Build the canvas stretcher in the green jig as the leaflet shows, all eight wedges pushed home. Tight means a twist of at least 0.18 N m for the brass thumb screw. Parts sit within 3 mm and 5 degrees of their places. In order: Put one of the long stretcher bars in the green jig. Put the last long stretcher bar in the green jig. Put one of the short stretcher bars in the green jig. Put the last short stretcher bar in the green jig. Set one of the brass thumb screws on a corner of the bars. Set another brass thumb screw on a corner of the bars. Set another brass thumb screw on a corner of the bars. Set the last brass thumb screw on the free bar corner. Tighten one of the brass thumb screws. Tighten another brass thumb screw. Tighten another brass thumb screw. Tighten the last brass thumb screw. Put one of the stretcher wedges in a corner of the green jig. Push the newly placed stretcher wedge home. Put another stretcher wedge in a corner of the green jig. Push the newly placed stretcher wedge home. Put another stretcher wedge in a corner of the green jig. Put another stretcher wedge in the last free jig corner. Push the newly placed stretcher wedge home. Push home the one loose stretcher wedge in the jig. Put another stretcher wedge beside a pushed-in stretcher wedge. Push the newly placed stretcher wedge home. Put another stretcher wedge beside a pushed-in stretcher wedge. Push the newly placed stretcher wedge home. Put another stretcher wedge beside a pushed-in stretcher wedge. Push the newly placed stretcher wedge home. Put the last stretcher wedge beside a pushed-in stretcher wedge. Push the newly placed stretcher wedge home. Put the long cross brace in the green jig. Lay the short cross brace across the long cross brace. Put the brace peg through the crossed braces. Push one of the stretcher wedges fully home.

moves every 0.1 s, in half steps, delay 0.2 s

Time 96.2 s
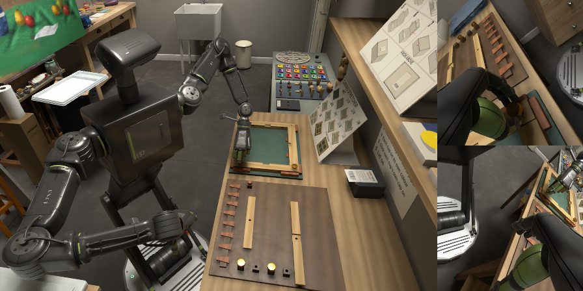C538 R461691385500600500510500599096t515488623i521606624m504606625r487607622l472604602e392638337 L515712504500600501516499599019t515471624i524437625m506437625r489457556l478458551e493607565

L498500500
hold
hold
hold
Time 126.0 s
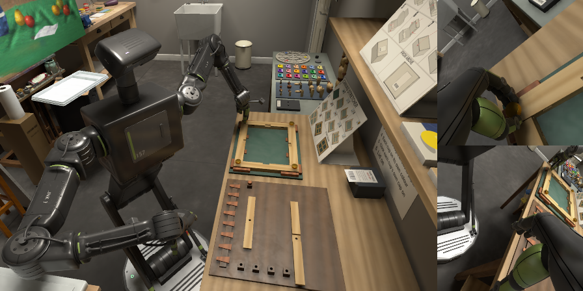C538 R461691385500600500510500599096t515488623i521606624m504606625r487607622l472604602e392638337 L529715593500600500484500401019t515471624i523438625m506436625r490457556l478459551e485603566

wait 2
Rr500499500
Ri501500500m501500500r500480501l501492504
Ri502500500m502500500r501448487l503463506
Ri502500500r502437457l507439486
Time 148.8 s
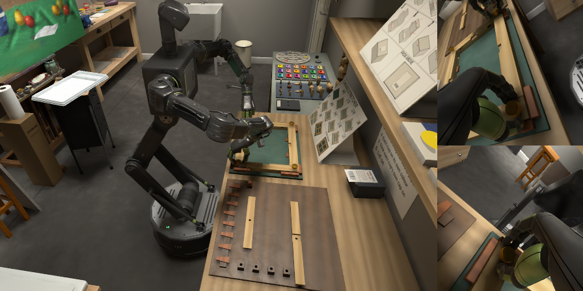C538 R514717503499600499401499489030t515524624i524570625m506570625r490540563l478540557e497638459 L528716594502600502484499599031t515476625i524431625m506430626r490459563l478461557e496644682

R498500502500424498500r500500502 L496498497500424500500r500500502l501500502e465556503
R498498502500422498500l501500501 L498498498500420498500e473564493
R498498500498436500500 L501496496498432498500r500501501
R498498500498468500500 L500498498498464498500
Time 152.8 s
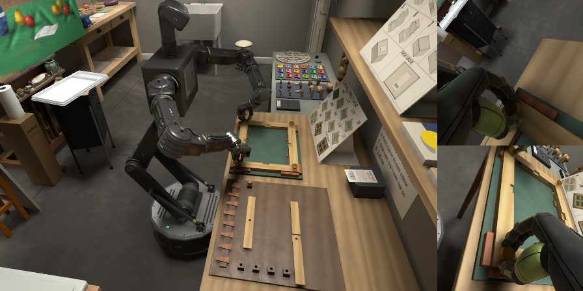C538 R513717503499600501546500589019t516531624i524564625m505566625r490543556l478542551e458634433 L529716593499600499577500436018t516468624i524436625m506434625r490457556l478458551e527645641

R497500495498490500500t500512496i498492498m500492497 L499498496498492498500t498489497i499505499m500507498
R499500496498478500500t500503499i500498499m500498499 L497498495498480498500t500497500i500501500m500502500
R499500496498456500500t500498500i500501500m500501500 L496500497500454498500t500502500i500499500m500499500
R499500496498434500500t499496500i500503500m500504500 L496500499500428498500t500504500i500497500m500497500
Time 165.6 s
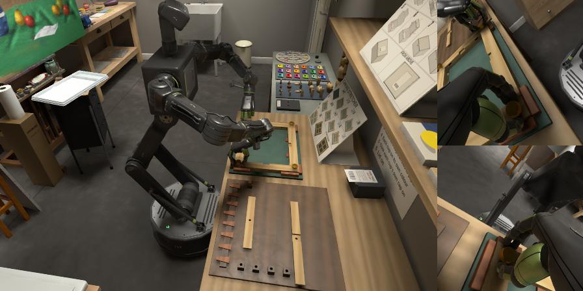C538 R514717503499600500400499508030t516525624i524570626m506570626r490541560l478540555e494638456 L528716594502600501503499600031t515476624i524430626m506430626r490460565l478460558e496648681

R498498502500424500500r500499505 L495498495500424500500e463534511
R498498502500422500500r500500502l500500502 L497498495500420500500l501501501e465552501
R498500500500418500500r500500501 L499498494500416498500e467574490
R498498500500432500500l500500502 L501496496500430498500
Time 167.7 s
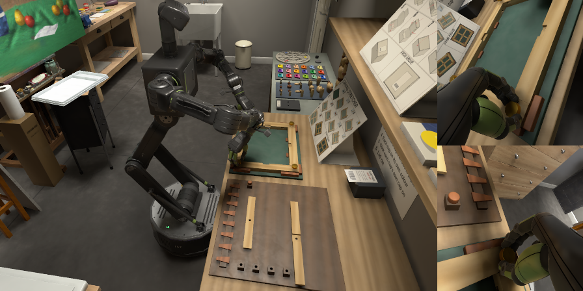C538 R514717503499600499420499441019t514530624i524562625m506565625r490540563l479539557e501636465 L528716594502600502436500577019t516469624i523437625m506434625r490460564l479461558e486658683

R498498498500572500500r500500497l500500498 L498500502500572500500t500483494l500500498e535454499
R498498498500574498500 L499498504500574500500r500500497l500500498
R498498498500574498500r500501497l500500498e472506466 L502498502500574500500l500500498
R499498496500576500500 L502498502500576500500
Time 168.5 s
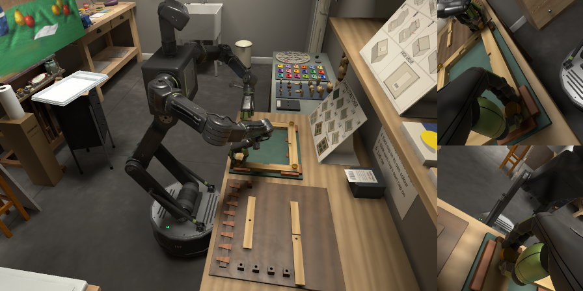C538 R514717503498600499409499541018t514530624i524562625m505565625r491541558l479540552e487639449 L528716594502600500536499593018t516469623i524438625m506434625r490460558l479460553e502653675

R497500493500618498500r500502499l500501499 L503498496502620500500
R497500493500618498500e408484448 L503498494502620500500
R497500495500604498500 L503498496500606498500t499483494r500499499
R499500496500584498500 L503498496500582498500
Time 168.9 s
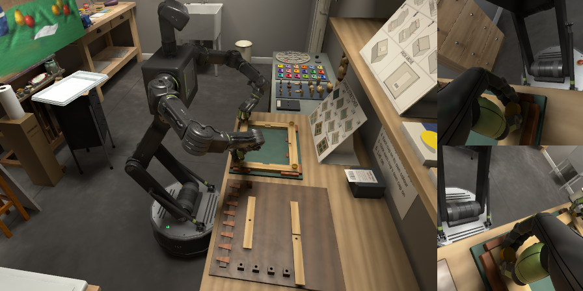C538 R513717503498600500474500596018t515531624i524563625m505565625r490543556l478541551e469637437 L528716594501600498595500531018t516469623i524438625m506435625r490459557l478459551e516655657

R499500496498570498500t503518494i498487496m500486495 L501498496502568498500e530490451
R499500496498562500500 L501498494502562498500e531474455
R497500495500538498500 L501498496502542498500
R497500495500514498500
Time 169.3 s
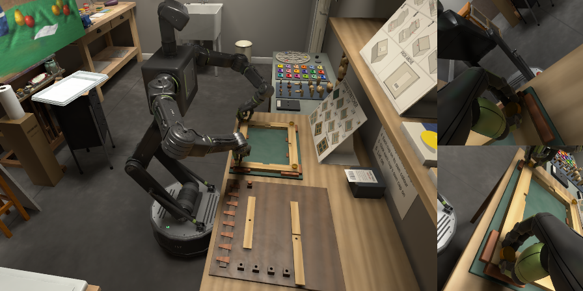C538 R513717503499600500534500594018t516531624i524564625m506565625r490543556l478542551e459634433 L529716594500600498596500472018t516469623i524438625m506435625r490458556l478459551e523653647

hold
hold
R497500493498492500500t501515495i498489497m500489496 L499498496500492498500t498486496i498508498m500509497r500499499
R497500493498480500500t500506499i499496499m500496499 L499498496500482498500t499495499i499503499m500503499r500499500
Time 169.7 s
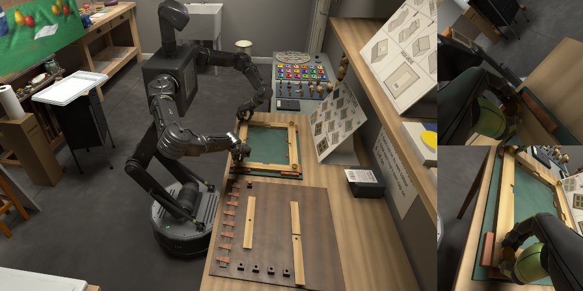C538 R513717503499600501545499589018t516531624i524564625m506565626r490543556l478542551e458634433 L529716593499600499592500460018t516469623i524438625m506435625r490458556l478459551e524652646

R499500494496456499500t500499500i500501500m500501500 L498498498500458500500t500501500i500499500m500499500r500501500e490498522
R499500494498434500500t499497500i500503500m500503500 L498498498500436498500t501503500i500497500m500497500r500501500
R499500496500420500500t499495500i500503500m500504500 L498500498500420498500t501504500i500496500m500496500
R496502499500406500500t499495500i500501499 L496500501500408500500
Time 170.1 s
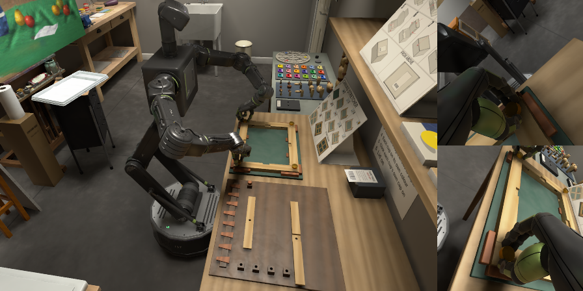C538 R513717503499600500525500597022t517531624i525567626m506567626r490543556l478542551e462635434 L529716594500600499598500481021t516470624i524436625m506433626r490458556l478459551e521652650

R498500502500394500500t500497500m500502499 L495498503500398500500m500499500e453498574
R499498504500392500500 L495498505500394498500t500501500i500498500r500500501
R499496504500394500500e583504555 L495498505498394498500t499501500r500501504l501502503
R500496502500394500500i500501500m500499500r500499501l500500501 L495498503498394498500t499502501i500498500l500502505
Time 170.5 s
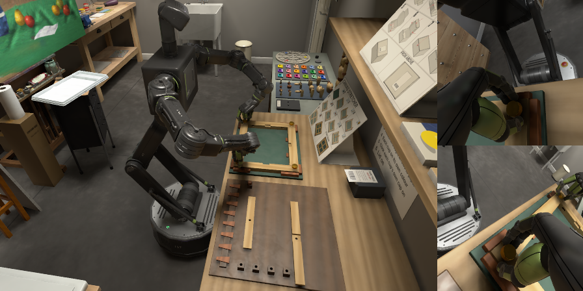C538 R514718502499600500455499590030t516526624i525569625m506571626r490543556l478542551e477639442 L529716593501600500587499549027t516474624i524433625m506430626r490458556l478459551e512652665

R500498502498396500500t499499500i499501500r500498504l500499504e572496561 L494498501500398500500r500501507l500502504
R500500502498406500500t499498500r500499503l500499503 L494496499498406500500
R500498500498414500500m501499500r500499506l501498505 L494498499498414498500r500500504l501500502
R500498500500418500500l500500503e540494544 L494500497500420500500r500500502
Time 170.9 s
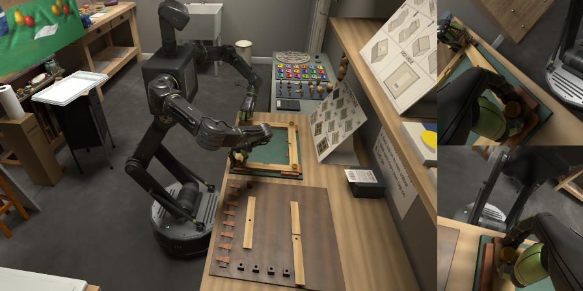C538 R514717503499600500405499533030t516525624i524570625m506571625r490542558l478541553e491639454 L528716594501600501528499596030t516476625i524431625m506430626r490460562l478461556e499649679

R498498502500422500500l500500503 L493498495500424500500e468508518
R498500502498424500500r500500502l500500502 L493498495500424500500r500500501l500500502e465532512
R498498502500422500500r500500502 L497496495500420500500e463554503
R498498502500420500500r500500502 L499496496500416500500l500500502e465572491
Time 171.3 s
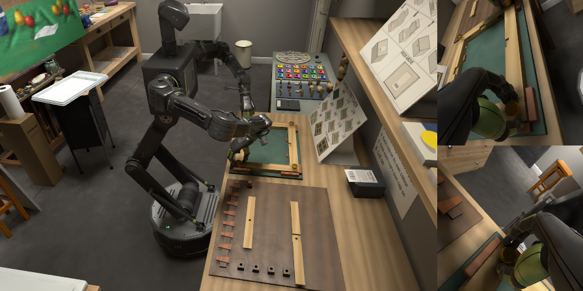C538 R514717503499600500404499473031t515524624i524570625m507570625r490541563l478540557e499637462 L527716594502600502469499595030t516476625i524431625m506430626r490460565l479461557e491650683

R498498500500430500500l501500501 L500496498498428498500
R498500500500462500500r500499501 L502498498498458498500
Rr500499501 Lm501501499
Rl500499501
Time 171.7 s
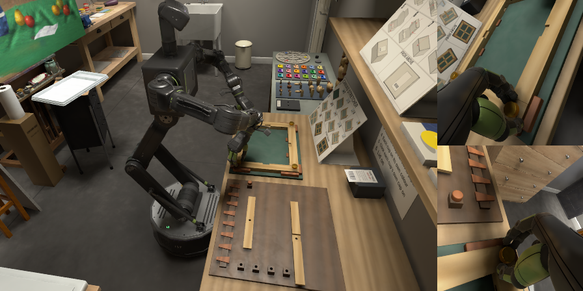C538 R514717503499600499431499427031t515524624i524570625m507570625r490541565l479540559e502635466 L527716594501600501425500566031t516476625i524431625m506430626r490460566l479461559e486661682

L498498500
R498498500t500504500i500495500m500495500 L496498501502502500500t499494500i499505500m500504500
R498498500500508500500 L496498501502508500500
R498498500500514500500i500495500m500495500 L498498500500512500500t500494499i500505500m499500500
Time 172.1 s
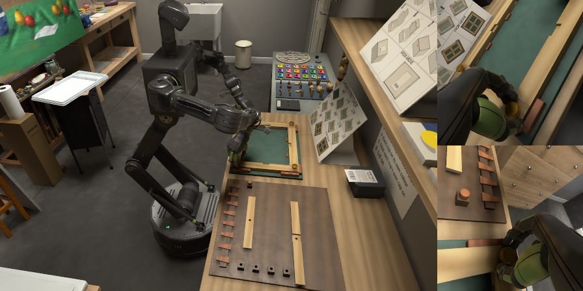C538 R514717503499600499432499427031t515524624i524570625m507570625r490540566l478539560e502635466 L528716594501600501423500564030t516476625i524431625m507431625r490460566l479461560e486662681

R498498498500514498500t500503501i500495500m500499500 L498500500500514500500t500498499i500501499m500501499
R498498500500514498500 L498500500500514500500t501493498i500503499m500504499r500500499l500500499
R498498500500514500500t500504500m500500499 L498498500500514500500t501486496i499506498m500508498r500500497l501500497
R498500500500514500500t500506498i499497499m499495498 L498498502500514500500t501483495i499508498m499509497
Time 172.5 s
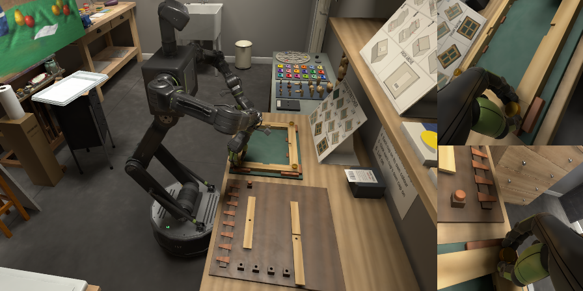C538 R514717503499600499426499433022t515528625i524564626m507566626r490540566l478539560e501636465 L527716594501600502429500571022t515470624i524435625m506432625r490460566l479461560e486660682

R498500500500514500500t501512496i499494498m499491497r500500497l501500497 L498498500500514500500i499508498m499509497r500500497l501499497
R498498500500522500500t502514496i499493498m499490497e497500495 L498498500500524500500t501484495i499509498m500510497r500500497l501500498
R498498500500546500500t502514496i499492498r500500497 L498498502500546500500l500500498e520464504
R498498498500566500500r500500497l501501497 L498498502500566500500r500500497l500500498e532450502
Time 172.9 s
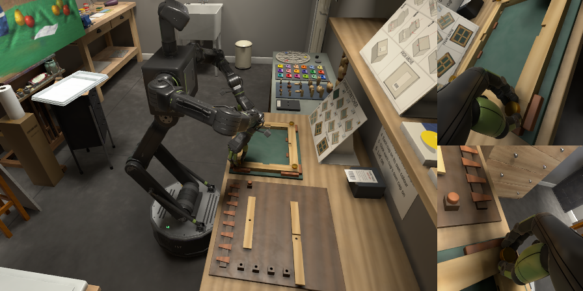C538 R514717503499600499419499442020t515530624i524563625m506565625r490540564l479539558e501637464 L527716594501600502438499578018t516468624i524437625m505433625r490460562l479460556e486657683

R498498498500572498500t501514496m500491497r500500497 L500500502500572500500t501483494i498507498l500500498
R498498498500574498500t501515496r500500497e474506468 L502500502500574500500t501481493i498508497m500510496r500499497l500499498e533482486
R498498498502576500500t502515495r500500497l500500498 L502498502500576500500t500481493l500499498
R498498498502578500500t502517494i498492497m500490496l500500498 L502498500500580500500
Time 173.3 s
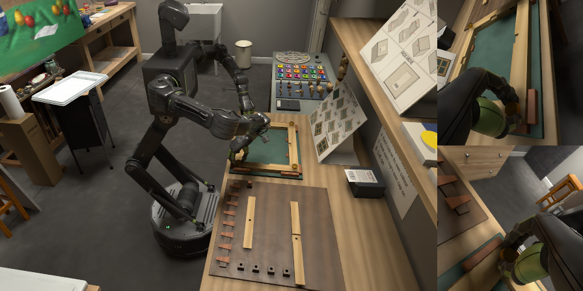C538 R514717503499600499401499486019t515530624i524562625m506565625r490540561l479540555e496638458 L527716594502600501480499598018t516468624i524437625m506434625r490460559l479460554e493650682

R499500496500592498500t503518494m500489496r500501497l500500498e451504450 L502500500500594500500r499499498l500499499
R497500495500608498500t503519494i498490497m500488496l500501498 L502500498500610500500
R497498495500616498500e423496436 L503498496500618500500
R499498496500618498500r499501499l500501499 L503498496500620500500t499482494r500498499l500499499
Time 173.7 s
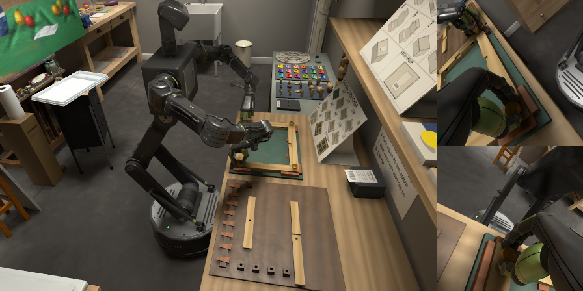C538 R514717503499600500413499549019t515531624i524562625m507566626r491540558l479540552e485640448 L528716595502600500544499590017t516467624i524437625m506433625r490459557l479459552e503653673

R499500496500618498500i498490496m499487495l500501499 L501498494502620500500e568506413
R497500495500614498500 L501498494502616498500
R497500495500596498500t502517494m499488495r500502499e433482469 L501498494502598500500
R497500495498576498500 L499498494502578500500
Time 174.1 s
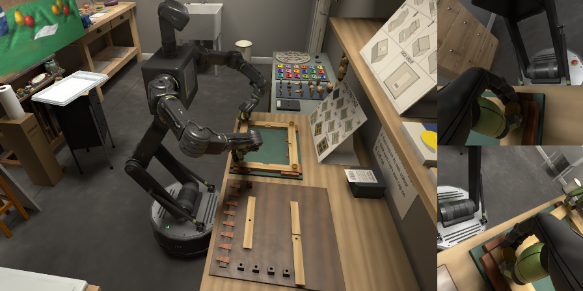C538 R513717503498600500482499598018t516531624i524563625m507566626r490541556l478541551e467638436 L529716594501600498597499523018t517468624i524437625m506433625r490457556l478458551e517655656

R499500496498568500500 L499498496500568500500t498482493e527488454
R499500496498554498500 L499498496500554498500e525476464
R497500495498526498500t501518494i498488496m499487495 L499498496502530498500
hold
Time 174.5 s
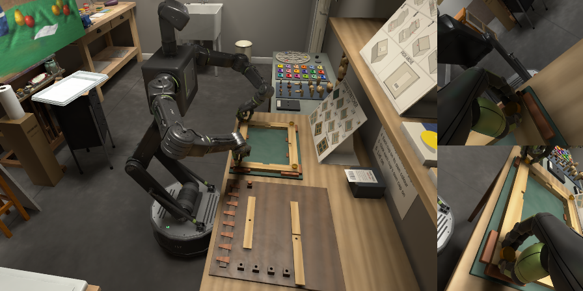C538 R513717503498600501539500592018t517531624i524563625m506566626r490543556l478541551e459634433 L529716594500600498595500467018t516468624i524437625m506433625r490457556l478458551e523652646

hold
R499500494498492500500t500514495i498490497m500490496 L496498497500492500500t498486495i499507498m500509497
R499500494498480500500t500505499i499496499m500496499 L497498495500480500500t499495498i500503499m500503499
R499500494498456500500t500499500i500501500m500501500 L496498497500458498500t500501500i500499500m500499500
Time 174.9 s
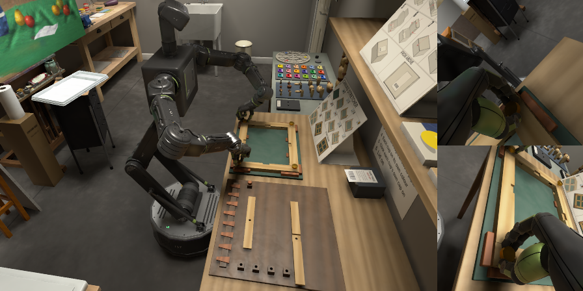C538 R513717503499600501545500589018t517532624i524563625m505566626r490543556l478541551e458634433 L529716593500600499592500460018t516468624i524437625m506433625r490457556l478458551e524652646

R499500494498434500500t499497500i500503500m500503500 L496498497500436498500t501503500i500497500m500497500
R499500496500418500500t499495500i500503500m500504500 L496498499498422500500t501504500i499496500m500497500e471502554
R496500497500404500500 L496498501498408500500m500497500
R498498502500396498500m500502500 L495500503500398500500m500501500
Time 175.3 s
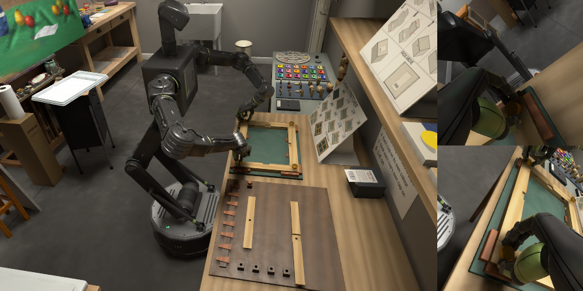C538 R513717502499600500511500599024t517530624i525569626m506569626r490543556l478541551e465637435 L529716593500600499600500496023t516470624i525434625m506431625r490457556l478458551e520652653

R499498504500394500500i499499499 L495498505500394500500e444494577
R499498504500394500500m500500499 L493498505500394500500t500502500r500501501l500500501
R500496502500392500500e582498561 L493498503500394500500i500499500r500502504l500502503
R500498502498396500500t499499500i500501500m501499500r500499502l500499501 L494498501500398500500t499503501m500499500r500501503l501502505
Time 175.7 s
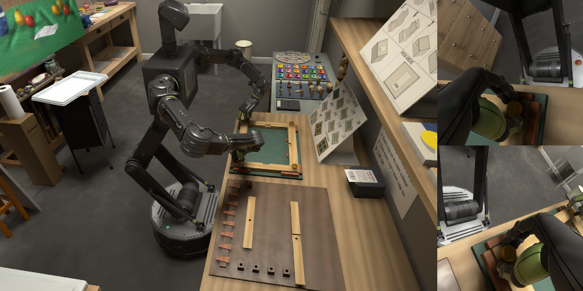C538 R514718502499600500439499579029t516526624i524569625m505571626r490543556l478541551e481640444 L529716594501600500576499565026t516472623i524432625m506431625r490457556l478458551e508651669

R502498502498406500500t499498500r500498506l500498505 L494498499498406498500i500499500r500502506l501502506
R500498502498414500500r500498505l500499504e549492550 L494498499500414498500r500501504
R498498500498420500500m500499500r500497505l501499506 L494498499500420500500i500499500r500500504
R498498500500422500500r500498503 L494498497498422500500r500500502l500500502e464508519
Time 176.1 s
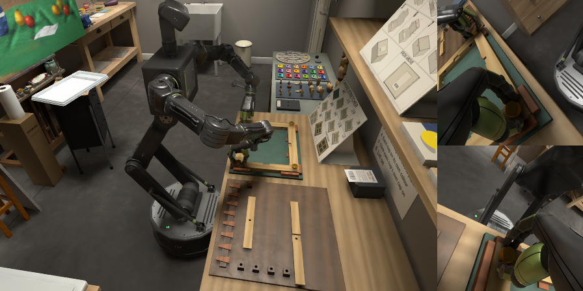C538 R514717503499600500401499517030t516525624i524569625m506571626r490541560l478540554e494639456 L528716594502600501512499599030t515476624i524431625m506430625r490459561l479460556e496648680

R500500500500424500500r500499503l501499504 L493498495500424500500r500500502e463532513
R498500502500422500500l500500502 L495498495500422500500r500500502e465552501
R498500502500420500500 L499498496500418500500r500500502e467568492
R498498502500430500500r500501501 L501498496500426498500l501501501
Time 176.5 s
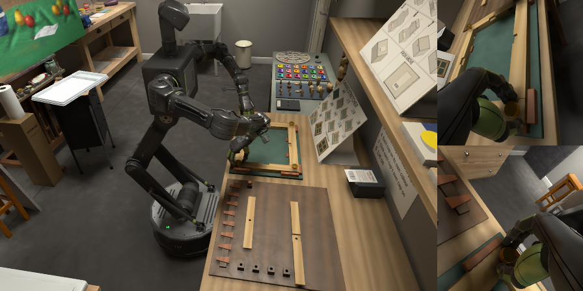C538 R514717503499600499409499459030t516524624i524569625m506570626r490539564l479539559e500637463 L527716594501600502456499590031t515476624i524430625m506430625r490459564l478460559e489654683

R498498500500462500500r500501501 L502496498500458498500m500501500
Rr500501501 L502498498500486498500
hold
R498498500r500500501
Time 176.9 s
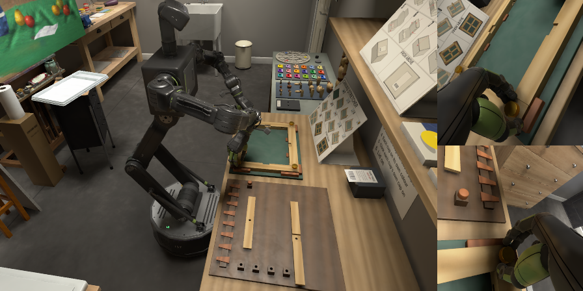C538 R514717503499600499432499427030t516524624i524569625m506570626r490540565l479539559e502636466 L527716594501600502423500564031t515476624i524430625m506430625r490459566l479461560e486662681

Rt499503501i500496501m500494500 L496498499500504500500t500495500i500503500m500505500
R498498500500508498500 L496498501500508500500
R498498500500512498500t500504500i500495500m500494500 L498498502500512500500t500495500i500503501m500502500
R498498498500514500500t500506500i500495500m500499500 L498498500500514500500t500496500i500503501m500499500
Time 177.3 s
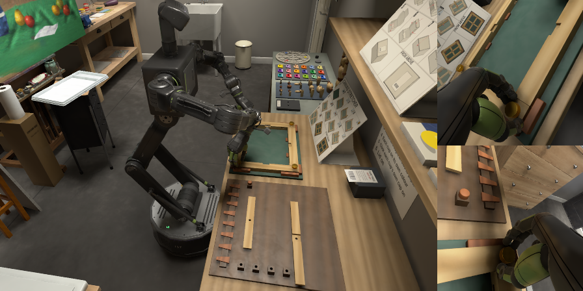C538 R514717503499600499431499427027t515526624i524568626m506567626r490540566l479539559e501636466 L527716593502600502424500565027t515474625i524432625m506432625r490459566l479461560e486661682

R498498500500514500500t500505499i500496499m500497499r500500499 L498498500500514500500i500504500
R498500500500514500500t501510497i499495498m500494497r500500497l500500498 L498498500500514500500t500498499i500502499m500503499
R498500500500514500500t502513496i499494498m500492497l501500497 L498498500500514500500t501490497i499504498m500508497r500500498l500499498
R498498500500514500500t502514496i499494498m500492497r500500497 L498498500500514500500t501483494i499507497m499511496r500500497l500500497
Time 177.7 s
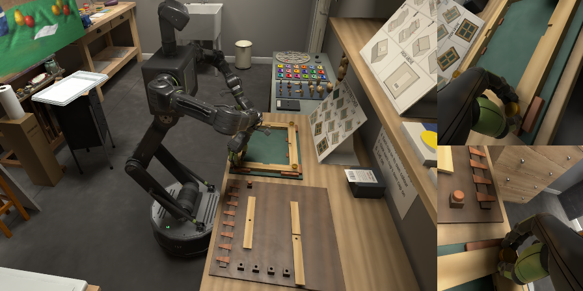C538 R514717503499600499424499435021t515529625i524563626m506566626r490540566l479539559e501636465 L527716594502600502431500572022t515470625i524435626m506431626r490459566l479461560e486659682

R498498498500524500500r500500497l501501497 L498498500500524500500t500487496i499506498m500509497l501500497
R498498498500546500500m499492497r500500497e491502486 L498498502502546500500r500500497l501500497e520466504
R498498498500566500500r500500497l500500498 L500498502502564500500r500500497e533454500
R498498498500572498500r500500497l500500498 L502498502500572500500t500487496l500500498e533460496
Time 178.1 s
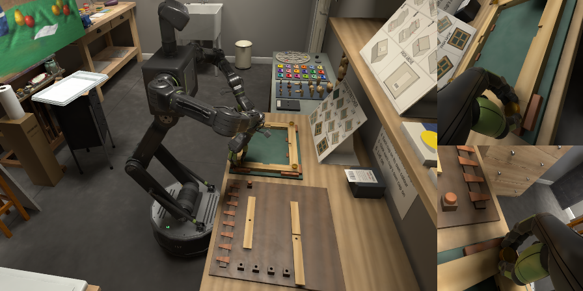C538 R514717503499600499414499448020t515530624i524563625m507565625r490540562l479540555e500637463 L527716594501600502444499583018t516468624i523437624m506433625r490460563l479461557e488655683

R499498496500574498500 L502498502500574500500t500485495i499505499m499510497r500500497l500500498
R499498496500574500500t503514496i498493498m500491497r500501498l500501498 L502498502500576500500t499483494i499507498l500500498
R499498496500578500500t503517495i498492498m500490496l500501498 L502498500500580500500t499482494m499511496r500499497l500499498
R497498495500594498500t504519493i498491497m500489495r499501498e451502450 L502500500500594500500t498482494i499508498m500511496l500499498
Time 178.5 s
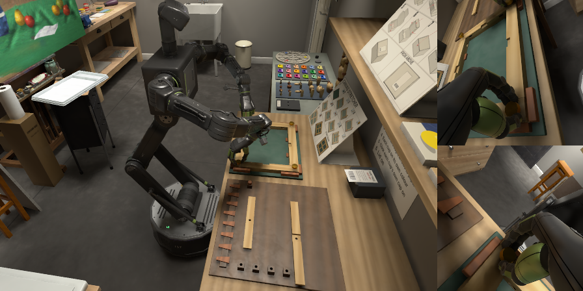C538 R514717503499600499400499500019t514530624i524563625m506565625r491540559l479540553e494639456 L528716594502600502494498600018t517468624i523437625m506433625r490460560l479461554e495650681

R497500495500608498500r499501499l500501499 L502500498500610500500r499499498
R497498495500616498500e421500436 L505498497500618500500r499499498l500499499
R497498495500618498500t503518494r500502499 L503498496500620500500e576512415
R497498495500618498500 L503498496502620500500
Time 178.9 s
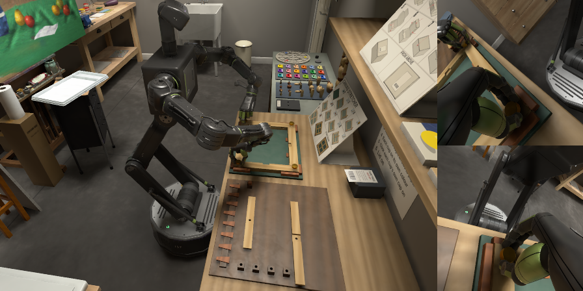C538 R513718503499600499425499567019t515531624i524563625m506565625r490541557l478541551e481640444 L528716594502600500562499578017t517468624i524437625m506434625r490459557l479460552e507654669

R497498495500614498500e411482452 L501498494502616500500
R499498496500596498500 L501498494502598500500t497482494i499507498r500499499l500499499
R499498496500576498500e453476479 L499498494502576500500
R499500496498566498500 L499498496500566498500e527488454
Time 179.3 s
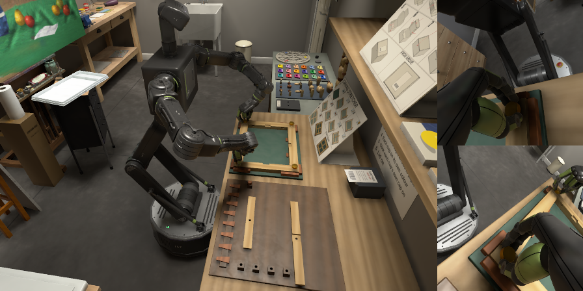C538 R513718503498600500501500600019t515532623i524564625m506566625r490543556l478542551e464637435 L529716594500600498600500504017t517468624i524437625m506434625r490458556l478459551e519655653

R498500498498554498500 L499498496500556498500e525476464
R499498496500528498500t501516495i498488497m500488496 L499498496502532498500
R499498496500508498500 Lt496482494
hold
